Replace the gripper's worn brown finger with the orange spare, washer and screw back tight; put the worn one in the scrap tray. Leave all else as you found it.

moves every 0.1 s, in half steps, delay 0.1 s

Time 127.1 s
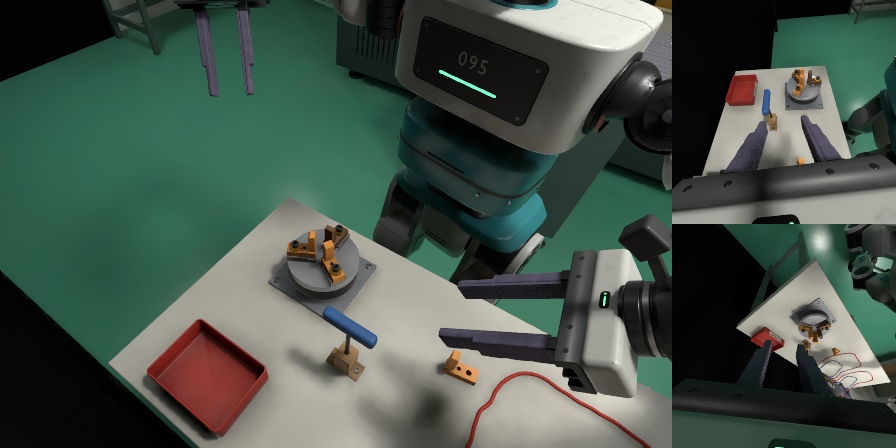C549 R457586386507586449598502518044e457567484 L536606305438568540556502583059e640599295

R511538399523466524500 L507530484486532509500
R524538401525466521500 L504518491491520506500
R537536404523466520500
R548532406520468516500
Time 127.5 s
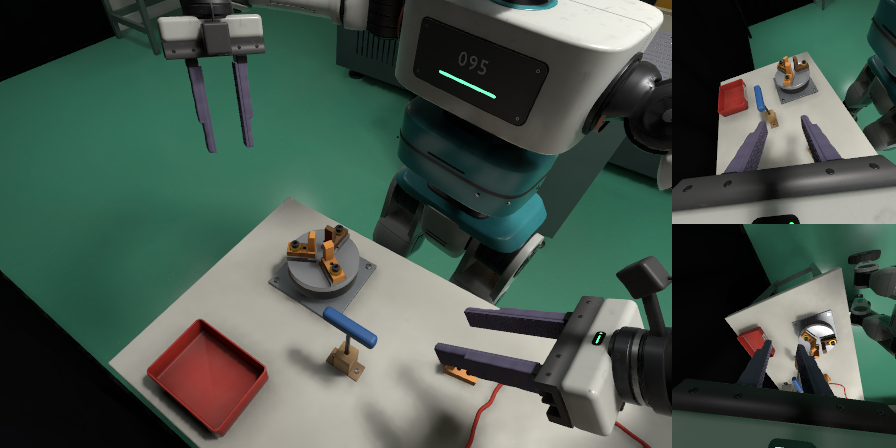C549 R461594366505594466590510542044e448566459 L537611303442567546569510572059e638601295

R559530414519468514500 L502500500498500498500
R570530424521470512500
R582526434518472508500e529474387
R591524440516472507500e538462400
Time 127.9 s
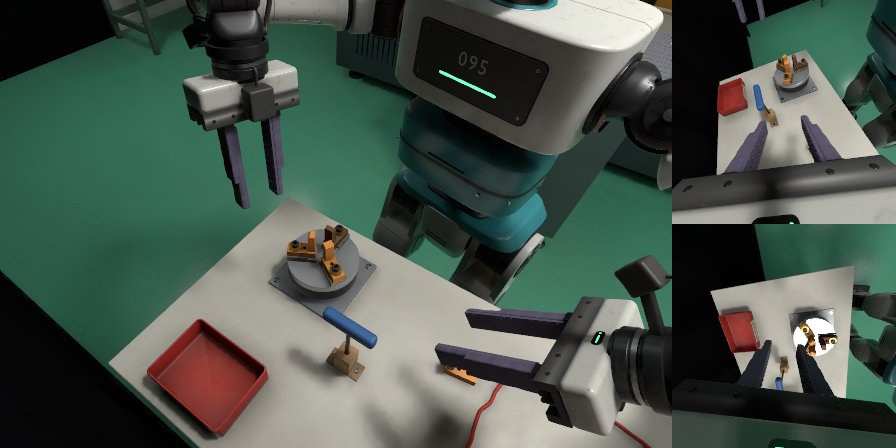C549 R475601348502599483576509564044e449563429 L537611303443568546569510571059e637601295

R593524446516474507500e547468402
R590526444515476505500
R579526440513478501500
R564528437509484502500
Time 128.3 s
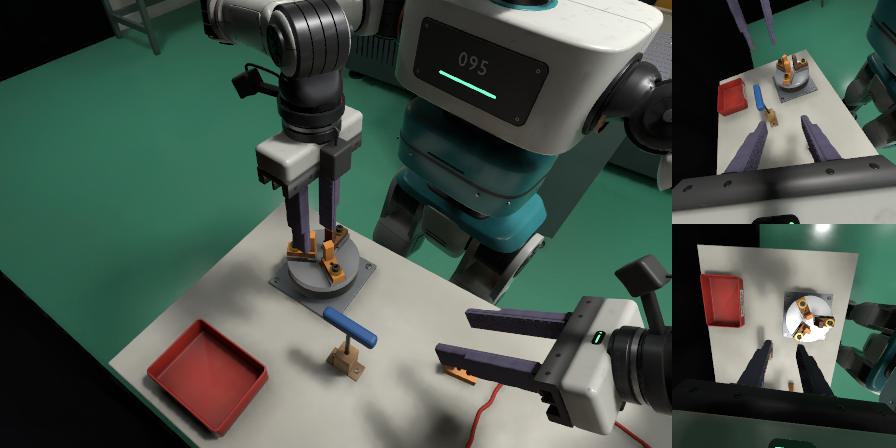C549 R495606335500600496562503579044e460557405 L537611303443569545569510571059e637601295

R545530431504492501500
R529530426500496500500
R518528431
R512524442
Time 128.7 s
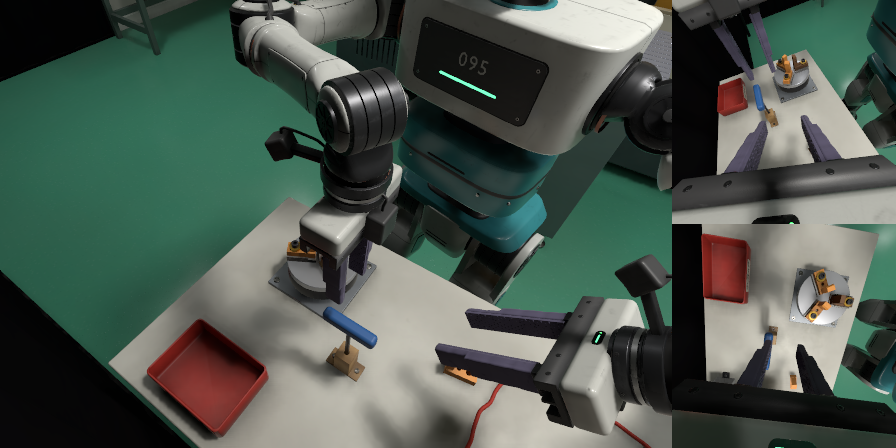C549 R504613320500600501556500583044e474558389 L537611303443569545569510571059e637601295

R507516458
R505510474
R499504488
hold
